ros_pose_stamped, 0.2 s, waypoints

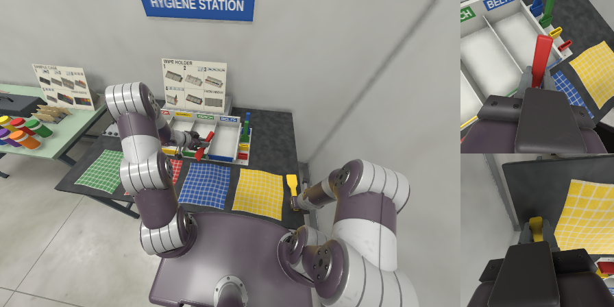R 287 -269 46, 18 -6 -98, -12 99 -9, 23. L 502 223 174, 52 -49 -70, -68 -73 1, 23. Base. Camera 13 12 803, 57 9 -82, 16 -99 0
right_pose: {position: {x: 0.2869, y: -0.2692, z: 0.0465}, orientation: {x: -0.065, y: 0.993, z: -0.038, w: 0.086}}
right_gripper: {position: 0.0230}
left_pose: {position: {x: 0.5019, y: 0.2231, z: 0.1740}, orientation: {x: 0.858, y: -0.336, z: 0.360, w: 0.146}}
left_gripper: {position: 0.0229}
base: {forward: 0.0000, left: 0.0000, turn_left: 0.000}

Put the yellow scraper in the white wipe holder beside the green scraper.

right_pose: {position: {x: 0.2968, y: -0.2707, z: 0.0595}, orientation: {x: -0.110, y: 0.986, z: -0.052, w: 0.111}}
right_gripper: {position: 0.0141}
left_pose: {position: {x: 0.5021, y: 0.2229, z: 0.1737}, orientation: {x: 0.858, y: -0.336, z: 0.359, w: 0.146}}
left_gripper: {position: 0.0131}
base: {forward: 0.0000, left: 0.0001, turn_left: 0.000}
